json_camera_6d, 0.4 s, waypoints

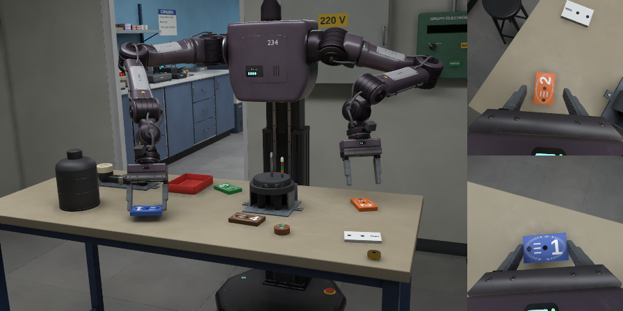R -245 145 1450, 2 97 -23, -100 3 2, 87. L 377 73 1484, 6 99 -15, -100 5 -7, 74. Base. Camera 501, -3 -97 -23
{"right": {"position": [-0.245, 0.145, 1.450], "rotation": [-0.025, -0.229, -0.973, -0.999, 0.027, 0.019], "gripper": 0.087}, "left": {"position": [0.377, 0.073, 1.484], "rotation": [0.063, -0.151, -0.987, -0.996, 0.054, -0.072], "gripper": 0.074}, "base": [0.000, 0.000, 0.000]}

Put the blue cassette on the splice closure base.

{"right": {"position": [-0.129, 0.067, 1.466], "rotation": [-0.106, -0.229, -0.968, -0.994, 0.006, 0.107], "gripper": 0.077}, "left": {"position": [0.377, 0.073, 1.485], "rotation": [0.063, -0.151, -0.986, -0.996, 0.053, -0.072], "gripper": 0.074}, "base": [0.000, 0.000, 0.000]}
